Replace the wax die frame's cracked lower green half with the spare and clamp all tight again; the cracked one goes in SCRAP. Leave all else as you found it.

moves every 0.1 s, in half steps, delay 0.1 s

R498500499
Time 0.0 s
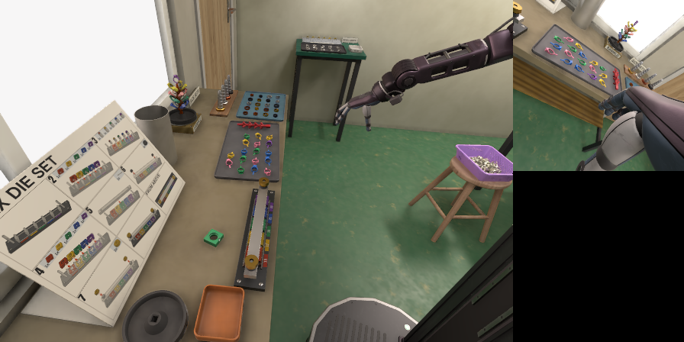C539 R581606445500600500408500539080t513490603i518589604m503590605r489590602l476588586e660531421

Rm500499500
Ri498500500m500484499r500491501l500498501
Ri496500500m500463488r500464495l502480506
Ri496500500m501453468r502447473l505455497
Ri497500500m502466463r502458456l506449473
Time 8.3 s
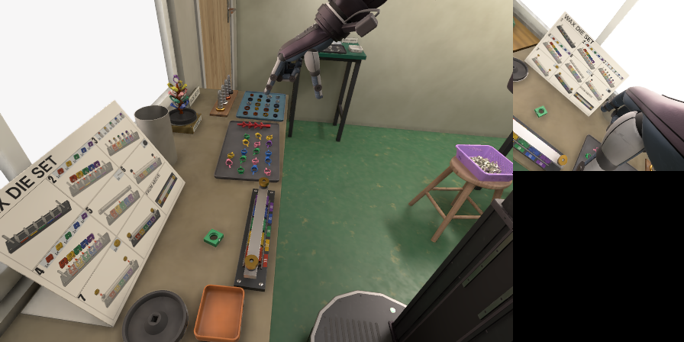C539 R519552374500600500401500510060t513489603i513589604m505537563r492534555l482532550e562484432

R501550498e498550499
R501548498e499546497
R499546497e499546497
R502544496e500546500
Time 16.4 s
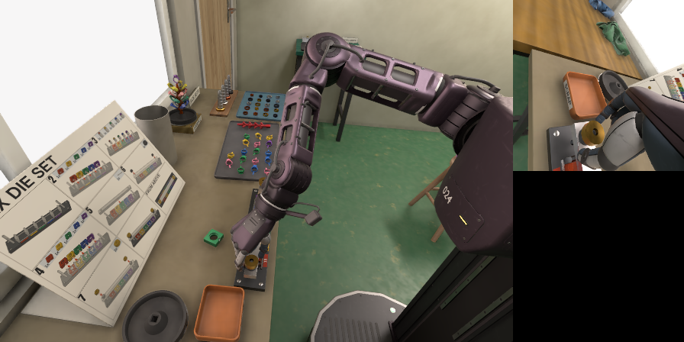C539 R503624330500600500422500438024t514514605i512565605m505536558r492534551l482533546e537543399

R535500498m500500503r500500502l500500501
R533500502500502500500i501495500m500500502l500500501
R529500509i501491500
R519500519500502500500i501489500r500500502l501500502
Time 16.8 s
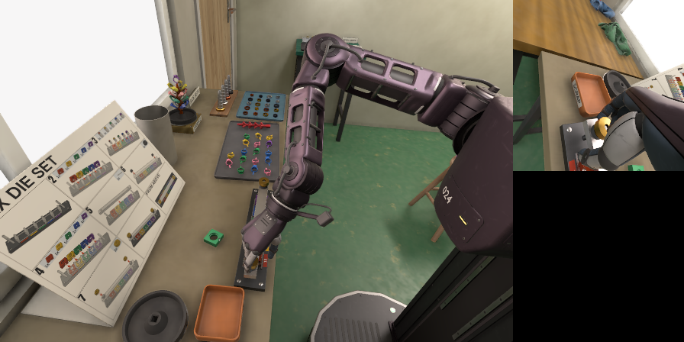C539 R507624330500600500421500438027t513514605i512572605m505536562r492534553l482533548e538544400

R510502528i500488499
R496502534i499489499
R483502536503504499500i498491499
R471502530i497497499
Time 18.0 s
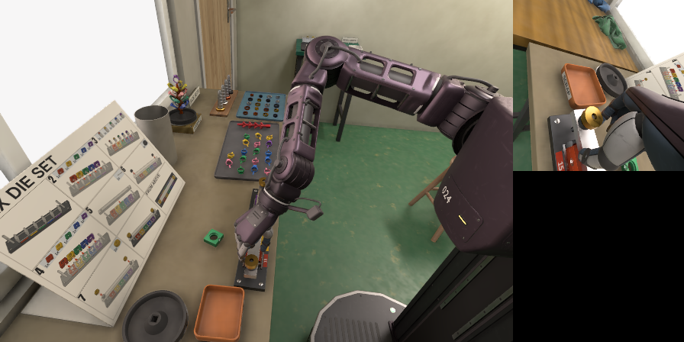C539 R503625333500600500419500441024t513515605i511567605m505536562r492534555l482533550e538546402

R534498479
R532498494i503492500
R528500506i502490500
R519500519500502500500i501489500
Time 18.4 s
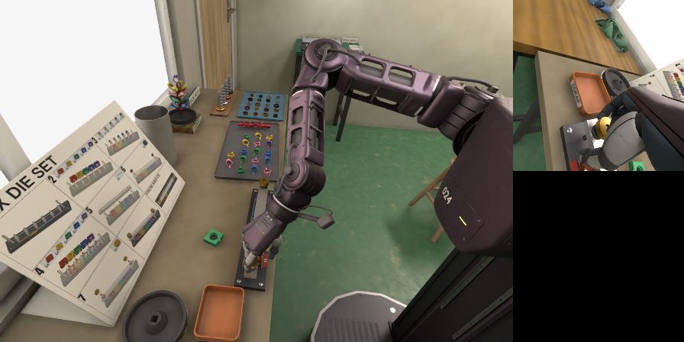C539 R508624330500600500419500442026t513515605i513571605m505536562r492534555l482533550e538547402

R511500526i500489500
R498500533i500490499
R486500535
R474502532500504500500i498498500
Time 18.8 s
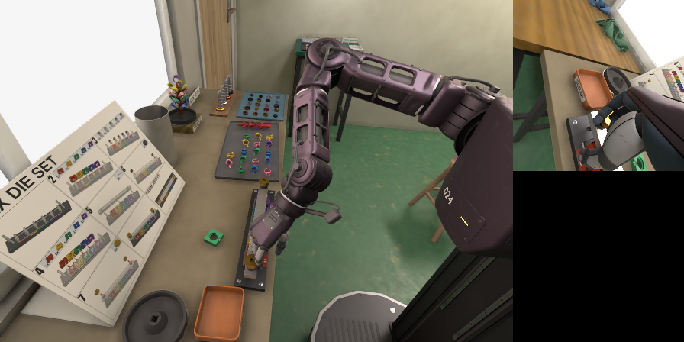C539 R510624334500600500419500442019t513514605i516557605m505536562r492534555l482533550e540546407

R469504520500504500500i498504501
R469504504i498507501
R473504490503504499500i497509501
R482504479i497511501
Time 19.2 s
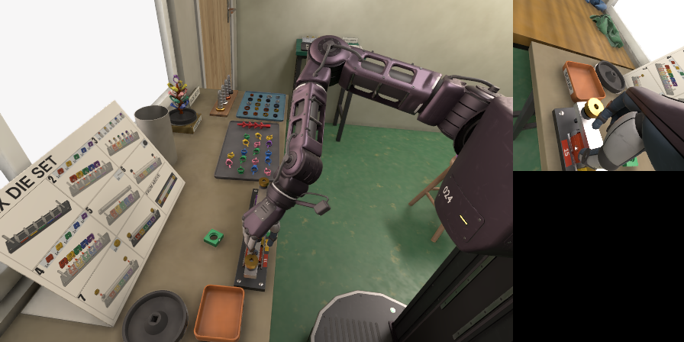C539 R506624338500600499418499443018t513515605i514554605m505536562r492534555l482533550e541546408

R494502469i497510500
R506500467i499507500e488502476
R516498470500502500500e491500479
R525498475e493502483
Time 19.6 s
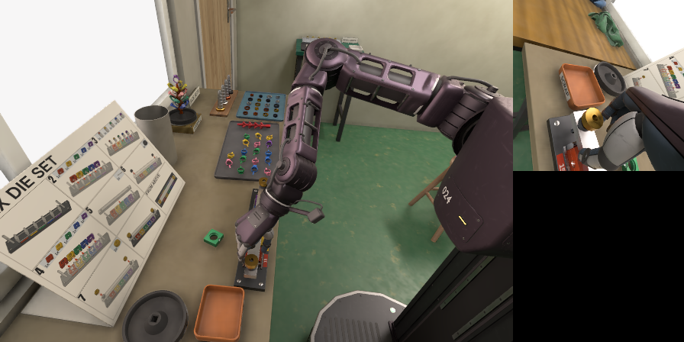C539 R503624333500600501417500444025t513515605i511569605m505536562r492534555l482533550e538546402

R529498479i501497500
R530496491499500502500i502493500
R529498504i502491500
R522498518500502500500i502489499
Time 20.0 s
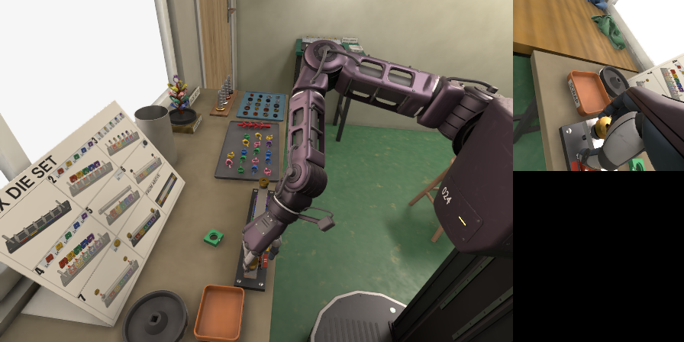C539 R507624330500600500417500445027t513515605i511573605m505536562r492534555l482533550e537547401

R513500527i501487499
R498500533500504500500i499487499
R487500538i499491499
R474502536
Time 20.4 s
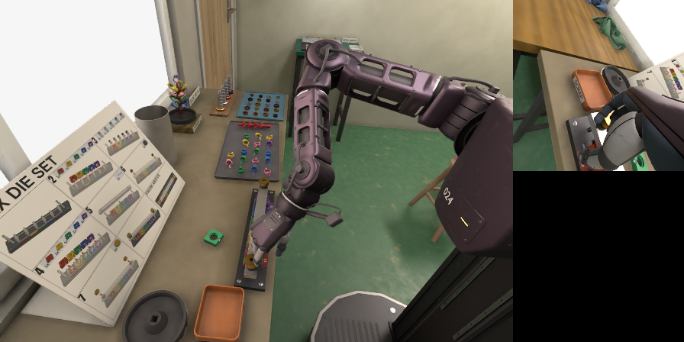C539 R511624332500600500417500445022t513514605i515562605m505536562r492534555l482533550e539547405

R468504526i498503500
R469506506501504498500i497506501
R472504492i497508502
R482502479i497509502e487494473
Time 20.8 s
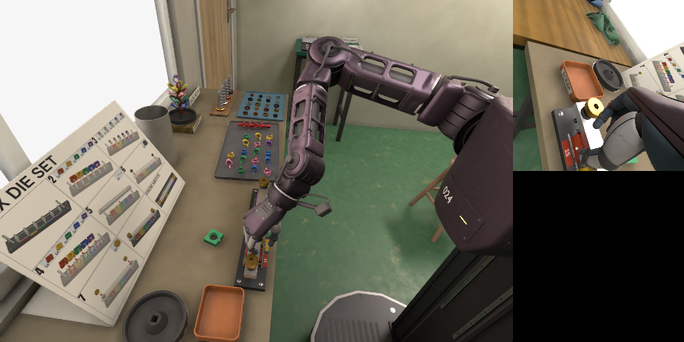C539 R505624338500600500415499447018t513515605i513556604m505536562r492534555l482533550e540547407

R491500470502502501500i498509501
R503500468i499506500
R515500467500502500500
R524498472
